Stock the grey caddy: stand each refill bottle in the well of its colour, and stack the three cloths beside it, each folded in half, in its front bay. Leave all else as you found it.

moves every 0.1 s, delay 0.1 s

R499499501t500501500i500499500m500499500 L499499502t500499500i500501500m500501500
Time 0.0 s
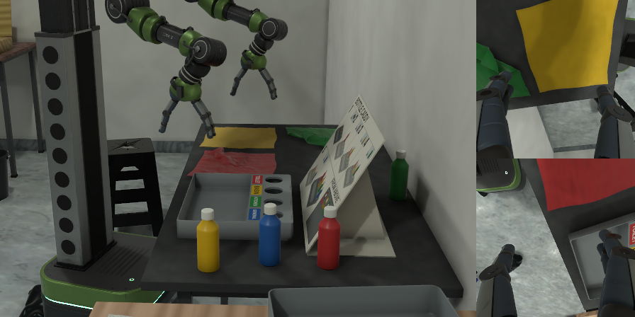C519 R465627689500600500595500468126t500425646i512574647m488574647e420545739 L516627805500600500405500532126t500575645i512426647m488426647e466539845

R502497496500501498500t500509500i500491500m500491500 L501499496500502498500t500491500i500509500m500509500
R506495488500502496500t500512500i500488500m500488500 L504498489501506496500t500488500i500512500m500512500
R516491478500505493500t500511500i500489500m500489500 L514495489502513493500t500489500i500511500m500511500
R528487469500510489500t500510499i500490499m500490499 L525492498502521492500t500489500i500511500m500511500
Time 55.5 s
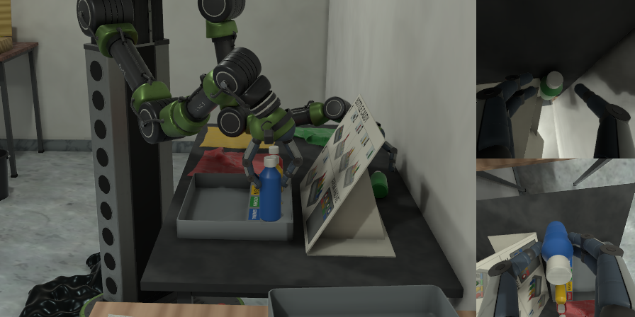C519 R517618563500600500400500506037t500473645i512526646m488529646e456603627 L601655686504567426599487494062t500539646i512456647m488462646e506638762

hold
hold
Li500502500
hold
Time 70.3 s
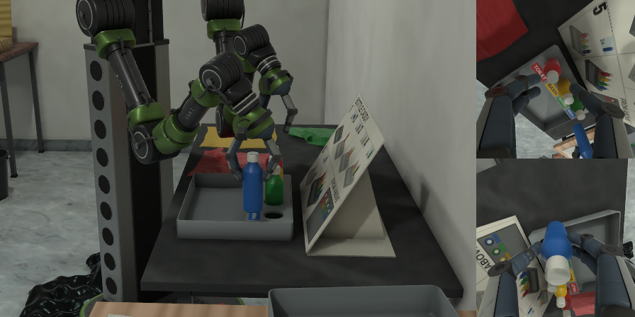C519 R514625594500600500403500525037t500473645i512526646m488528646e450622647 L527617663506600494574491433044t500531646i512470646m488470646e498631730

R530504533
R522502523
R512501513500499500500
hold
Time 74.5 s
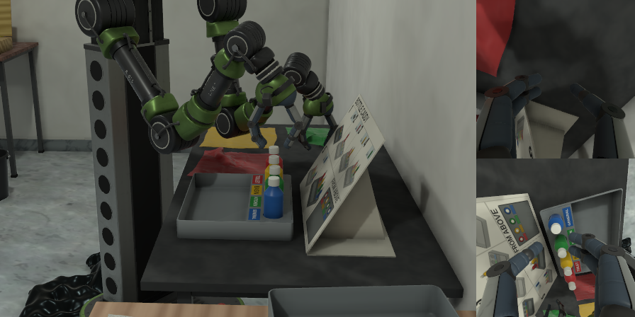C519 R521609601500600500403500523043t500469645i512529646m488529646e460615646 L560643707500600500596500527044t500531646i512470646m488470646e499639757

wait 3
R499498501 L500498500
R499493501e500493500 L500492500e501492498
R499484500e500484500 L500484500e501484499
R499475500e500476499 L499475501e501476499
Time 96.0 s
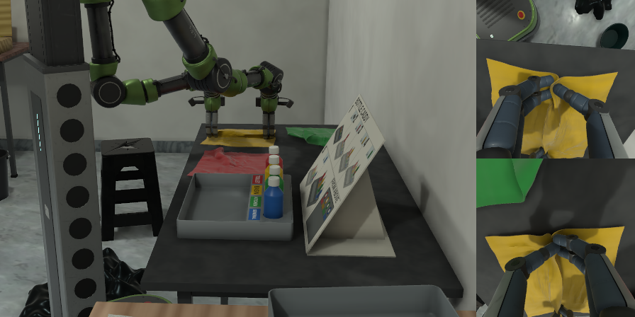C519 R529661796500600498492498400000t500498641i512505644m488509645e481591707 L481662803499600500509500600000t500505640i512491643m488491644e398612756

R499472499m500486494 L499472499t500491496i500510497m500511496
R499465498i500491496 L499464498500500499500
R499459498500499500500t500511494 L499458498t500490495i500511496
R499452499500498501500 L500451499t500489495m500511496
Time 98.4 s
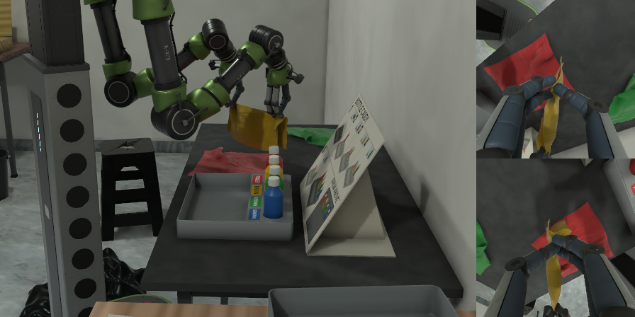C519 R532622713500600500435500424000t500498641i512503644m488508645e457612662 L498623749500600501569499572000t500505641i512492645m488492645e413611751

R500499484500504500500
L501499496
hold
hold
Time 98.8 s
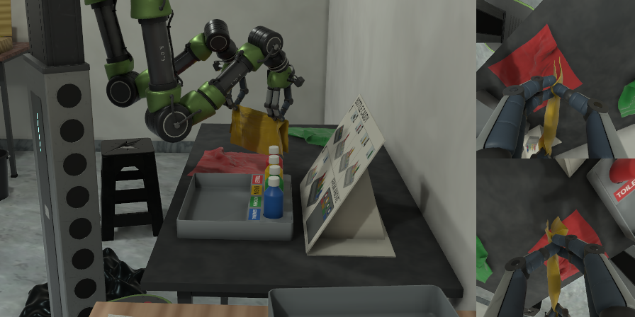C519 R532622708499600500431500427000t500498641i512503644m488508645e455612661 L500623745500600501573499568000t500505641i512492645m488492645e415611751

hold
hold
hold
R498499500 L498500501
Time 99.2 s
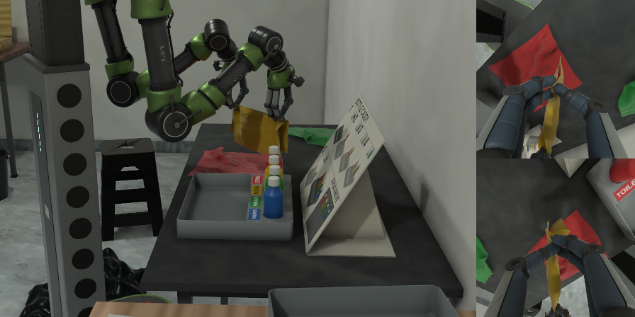C519 R532622708499600500431500427000t500498641i512503644m488508645e455612661 L500623745500600501573499569000t500505641i512492645m488492645e415611751

R498499501
hold
Rt500512494
R499500500
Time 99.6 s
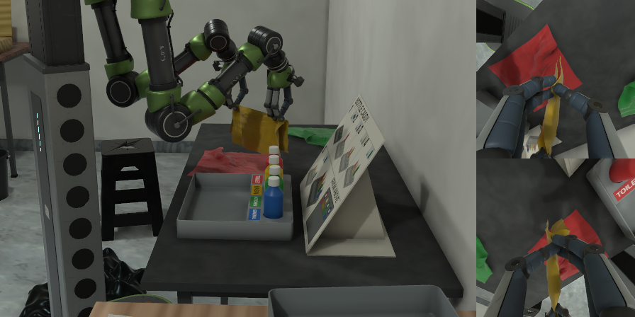C519 R532622708499600500431500427000t500498641i512503644m488508645e455612661 L499623745500600501573499569000t500505641i512492645m488492645e414611751

hold
hold
hold
hold
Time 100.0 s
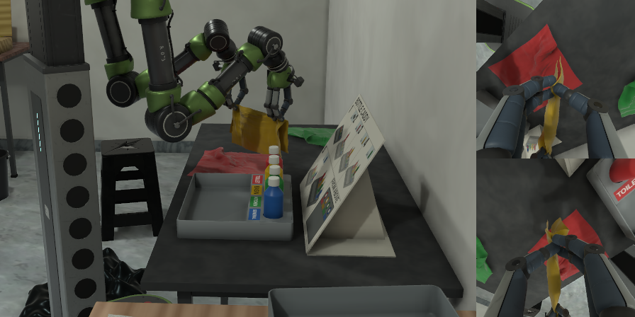C519 R532622708499600500431500427000t500498641i512503644m488508646e455612661 L499623745500600501573499569000t500505641i512492645m488492645e414611751

Ri500491496 B496501495
B486502484
Ri500491495 B473504469
R495497498500500499500m500485493 B461506454
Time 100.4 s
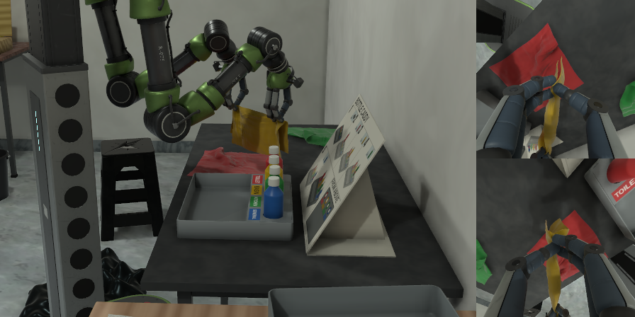C519 R530623703499600500429499429000t500498641i512503644m488508646e448612657 L499623742500600501575500566000t500505641i512492645m488492645e411611749

L494497497500500499500 B451509442
B443511433
B438512428
B436513425
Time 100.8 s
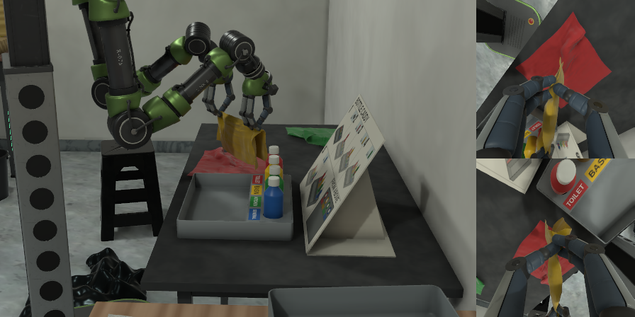C519 R503622671500600500417500445000t500498641i512503644m488508646e418612643 L480623715501600501586499550000t500505641i512492645m488492645e398611740

B437513425
B441512428
B447510435
B455508445
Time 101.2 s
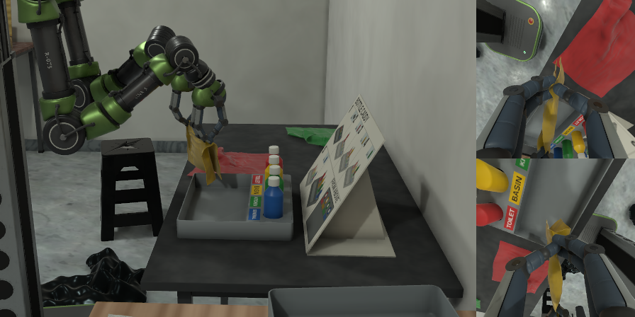C519 R475622648500600500408500461000t500498641i512503644m488508646e382612636 L460622695501600500594499533000t500505641i512492645m488492645e383611734

B465506458
B477504473
B489502488
hold
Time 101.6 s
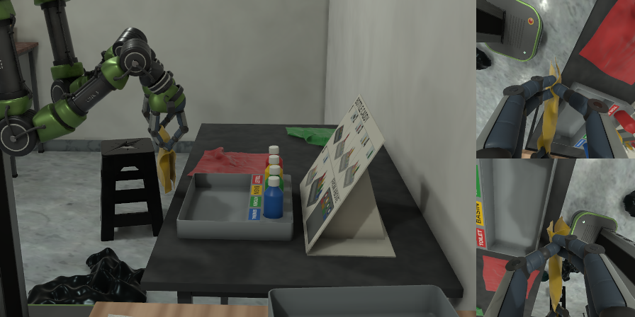C519 R456622637500600500404500472000t500498641i512503644m488508646e366612635 L446622685501600500597499523000t500505641i512492645m488492645e376611733

hold
hold
hold
hold
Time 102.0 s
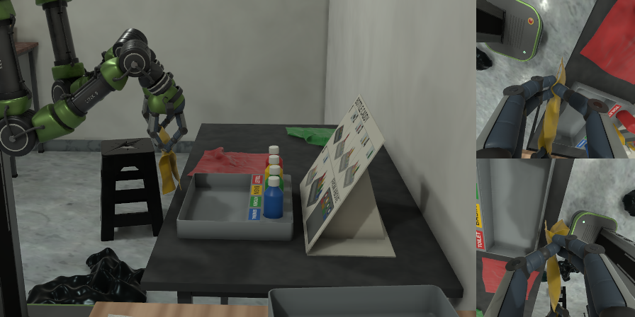C519 R457622637500600500404500471000t500498641i512503644m488508646e367612635 L448623685500600500597500523000t500505641i512492645m488492645e376611733

hold
hold
hold
hold
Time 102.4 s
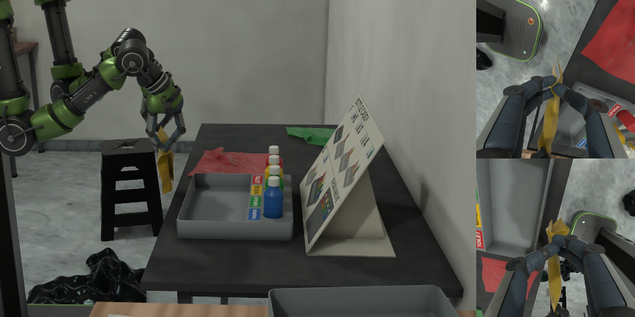C519 R456622637500600500404500471000t500498641i512503644m488508646e366612635 L447623685501600500597499523000t500505641i512492645m488492645e376611733

hold
hold
hold
R495499493500502500500 L498499494500502500500
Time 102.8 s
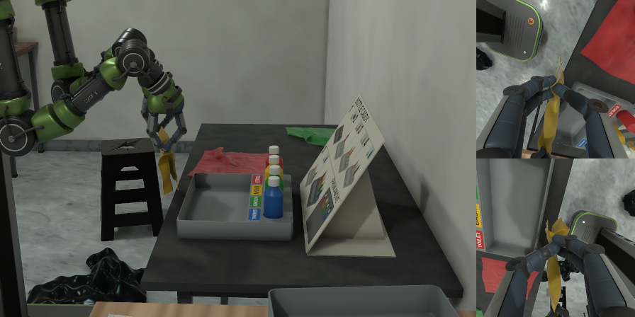C519 R457622637500600500404500471000t500498641i512503644m488508646e366612635 L447623685501600500597499523000t500505641i512492645m488492645e376611733

R490499484500505500500 L499499485500505500500
R482499470500509500500 L498498471500509500500
R476499459500513500500 L497498461500513500500
R472499452500515500500 L496497454500515500500
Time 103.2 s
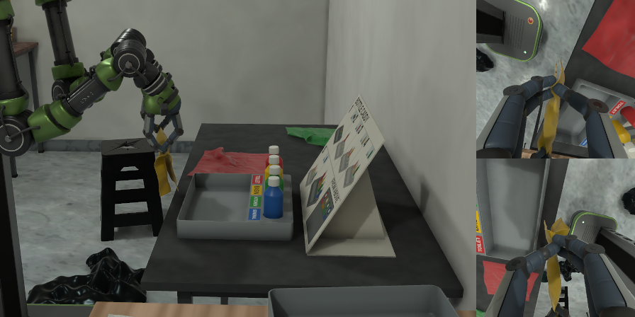C519 R453622631500600500403500478000t500498641i512503644m488508646e362612635 L447623679500600500599500517000t500505641i512492645m488492645e378610730

R471499451499515500500 L496497453499515500500
R475499459499513500500 L497498460499513500500
R481499470499510500500 L498499471499510500500
R488499483 L499499484
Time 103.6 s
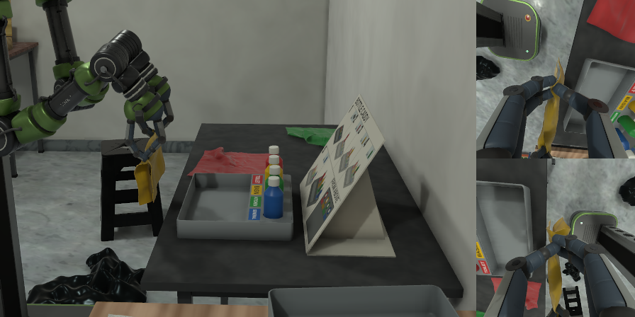C519 R444622615500600500400500494000t500498641i512503644m488508646e356612636 L445622664500600500600500500000t500505641i512492645m488492645e381608723

hold
hold
hold
hold
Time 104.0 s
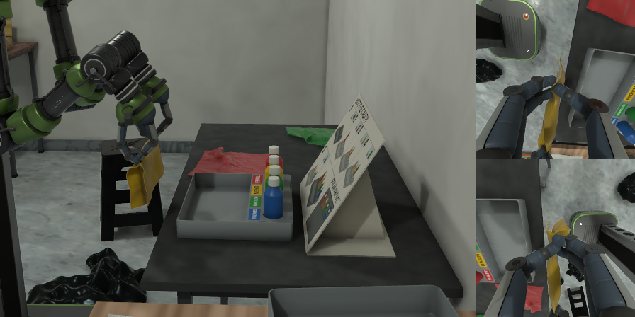C519 R442622612500600500400500497000t500498641i512503644m488508646e355612636 L445622661500600500600500497000t500505641i512492645m488492645e381608722

hold
hold
hold
hold
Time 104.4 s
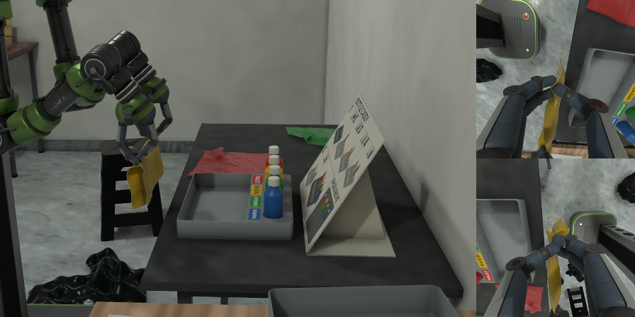C519 R442622612500600500400500497000t500498641i512503644m488508646e355612636 L445622661500600500600500497000t500505641i512492645m488492645e381608722

hold
hold
hold
hold
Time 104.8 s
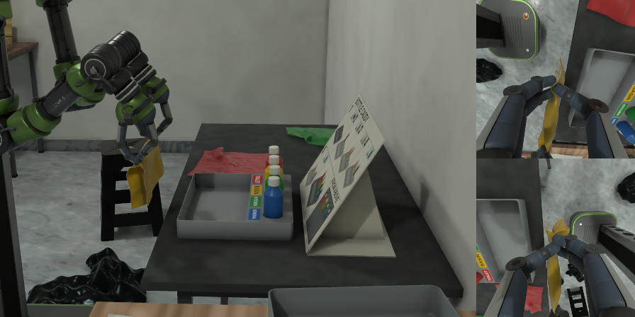C519 R442622612500600500400500497000t500498641i512503644m488508646e356612636 L445622662500600500600500497000t500505641i512492645m488492645e381608722

hold
R501507499 L501507499
R504517498 L503517498
R508531497 L507531497
R511541496500499500500 L511540496
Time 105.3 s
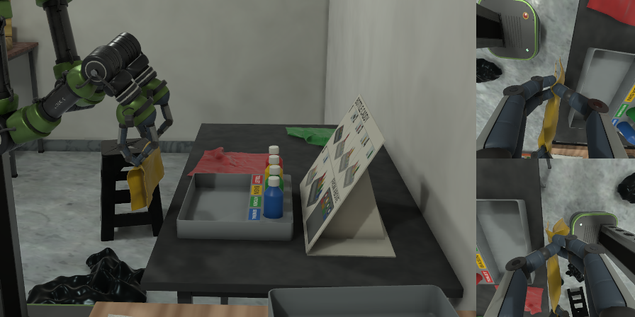C519 R443625612500600500400500497000t500498641i512503644m488508646e354612637 L446625661500600500600500497000t500505641i512492645m488492645e381608723

R516546495 L516545496500499499500
R522544495 L521544496
R531532496 L529533497
R538520497 L538520497
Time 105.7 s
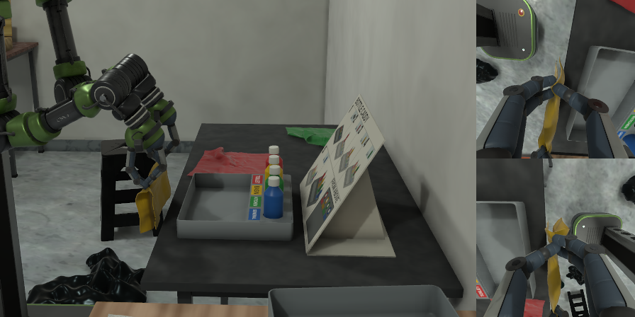C519 R449640610499600500400499496000t500498641i512503644m488508646e356612636 L452640659501600500600500498000t500505641i512492645m488492645e382608723

R543509498 L543509498
R545504499 L546504499
R546503499 L545503499
R544504500 L544504499
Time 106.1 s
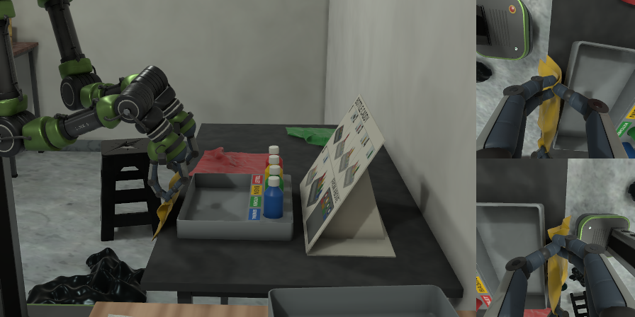C519 R463644608499600500400499496000t500498641i512503644m488508646e368612632 L466644658500600500600500498000t500505641i512492645m488492645e390604718

R540507500 L540507500
R535509500 L535509500
R531512500 L531512500
R528515500 L528514500
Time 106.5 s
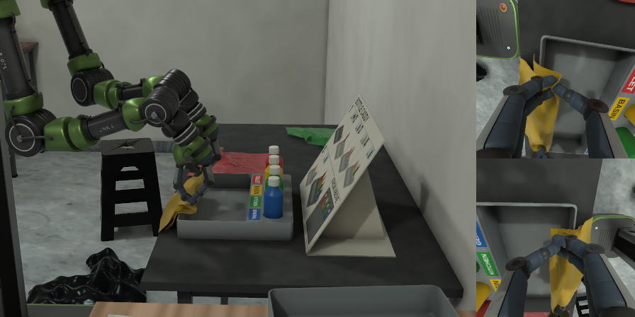C519 R477647608499600500400499496000t500499641i512503644m488508646e379610630 L480647657500600500600500498000t500505641i512492645m488492645e399600714

R527516500 L527516500
R526517500 L527517500
R527517499 L527517501
R526517499 L526517501
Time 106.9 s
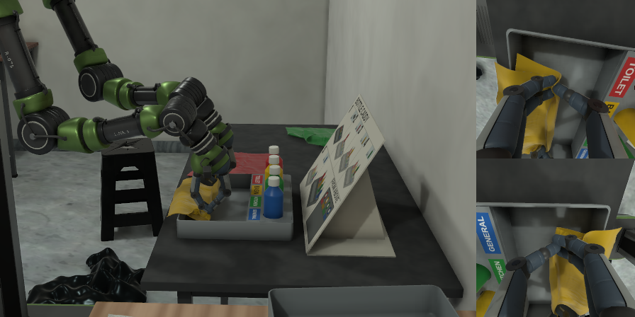C519 R486652607499600500400499496000t500499641i512503644m488508646e387608628 L489652656501600500600499498000t500505641i512492645m488492645e405595711

R524516500 L524516500
R520513500 L521513500
R513508500 L513508500
Rt500511494i500491496m500486494
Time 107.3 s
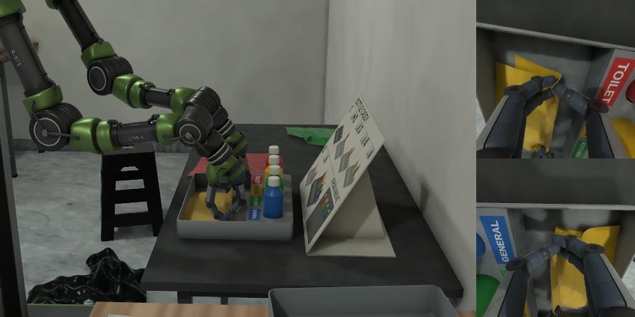C519 R494658606499600500400499496000t500499641i512503644m488508646e393606627 L498658656500600500600500498000t500505641i512492645m488492645e412590708

R499500501t500504498i500498498m500493496 L499500501t500495498i500505497m500505497
R496499501t500489502i500510501m500506499 L495500502t500509502i500494500m500494500
R496499501t500479504i500518502m500514501 Lt500518504i500486502m500486502
R497499501t500477504i500517502m500515501 Lt500520504i500484502m500485502
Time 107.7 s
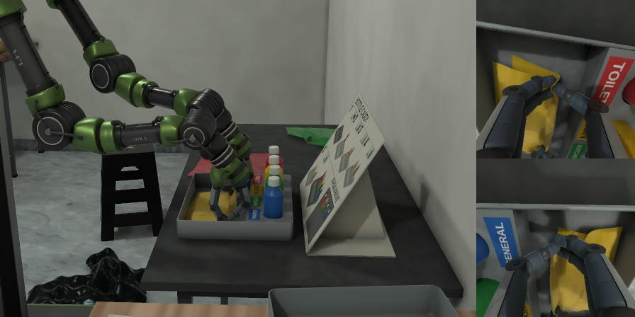C519 R495659606500600500400500496000t500494642i512508644m488510645e393606627 L498658656501600500600499498001t500508642i512490644m488490645e411591709

Rt500485503i500512502 Lt500513503i500489502
R499498501i500508501 L499498500t500505501m500495501
R500492501t500494501i500506501m500502500 L500492500
R501485501 L500485501
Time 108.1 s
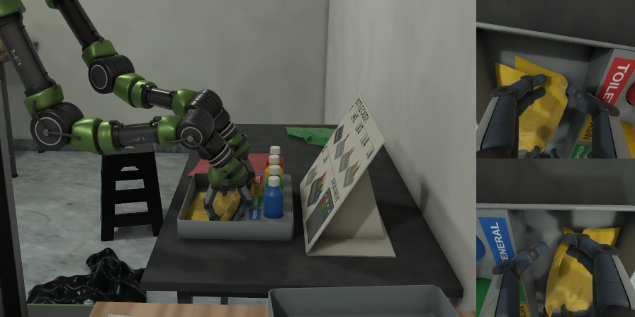C519 R494658606500600500400500496028t500477645i512522646m488523646e393606627 L497658656501600500600499498030t500524646i512477647m488477647e411591709

R500478501t500497500i500503501 L499477501
R498474501t500500501i500499500 L498474501
R495469501t500501500 L495469501
R493466501t500502500 L493466501
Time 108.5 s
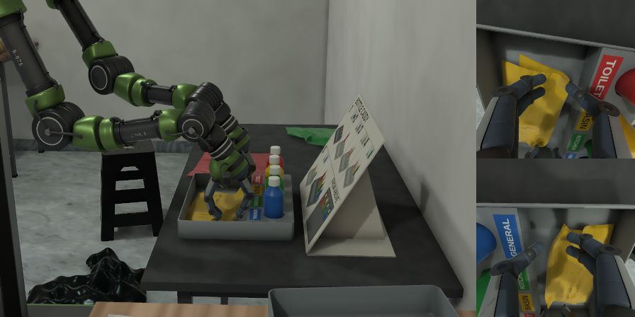C519 R495652606500600500400500496033t500474646i512525647m488523646e393606627 L498651656501600500600499498030t500524646i512477647m488477647e410592709

R490459501 L489459502
R487455501i500499500 L486455502
R487458501 L486458501
R489466502 L489466501
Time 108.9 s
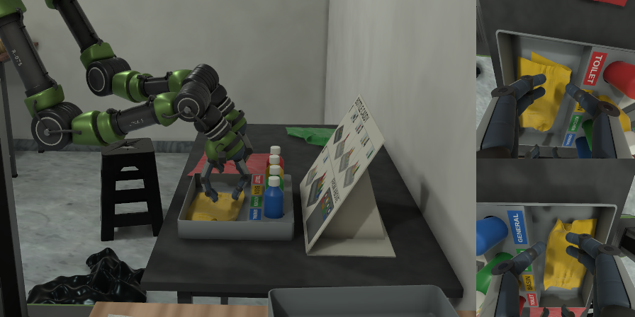C519 R491638607500600500400500496031t500476646i512523647m488523646e393606627 L494638656501600500600499498030t500524646i512477647m488477647e408593710

R493479502 L493480501
hold
hold
hold
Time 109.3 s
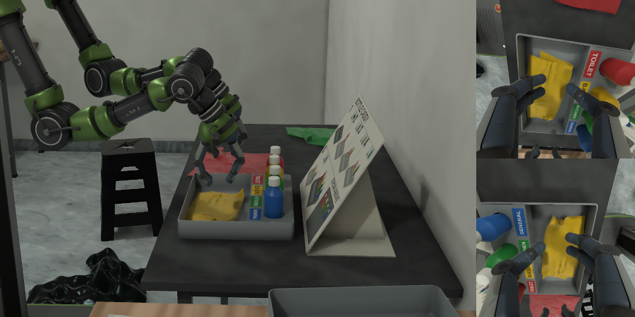C519 R489632607500600500400500496030t500476646i512523647m488523646e393606626 L492632656501600500600499498030t500524646i512477647m488477647e408593710

hold
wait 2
R503496506500496500500t500496500i500504500m500504500 L497501506500495500500t500504500i500496500m500497500
R508493514500492500500t500493500i500507500m500507500 L495503511500489500500t500507500i500493500m500493500
R516488525500486500500m500506500 L491507520500481501500
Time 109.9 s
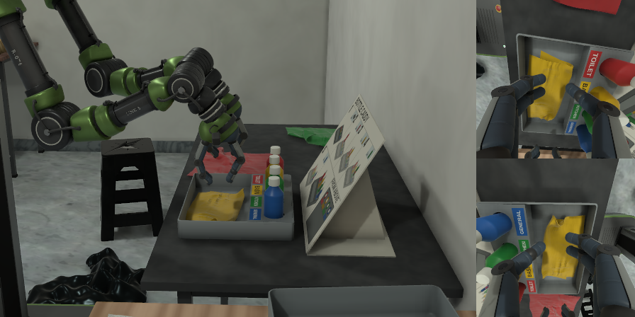C519 R491631608500600500400500493037t500472646i512526647m488526646e394605626 L492632657501600500600499502036t500527646i512474647m488474647e407594710

R522484535500482500500 L488510527500474501500
R528480542500477500500 L485512532500468500500
R531479546500475500500 L484513535500465500500
R532478548500473500500 L483514535500465500500
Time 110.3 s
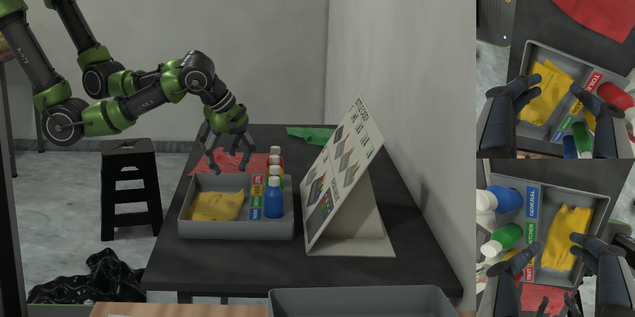C519 R498626618499600500404499473044t500469646i512530647m488530646e403601628 L488635665500600500595500530044t500531646i512470647m488470647e404597713

R532478549500473499500 L484513533500467500500
R531478548501474499500 L487510527500472501500
R529479544501476499500 L490507520500479501500
R523483536501481500500 L494504512501488501500
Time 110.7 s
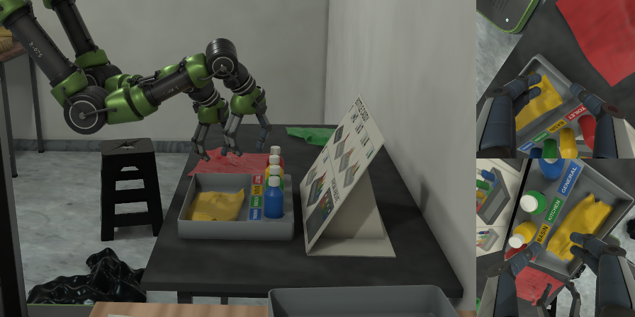C519 R511619636500600500418500442044t500469646i512530647m488530646e415594631 L484640676500600499577501564044t500531646i512470647m488470647e402599717

R517487527500485500500
R509492515
L499499500500500500500
R500498502
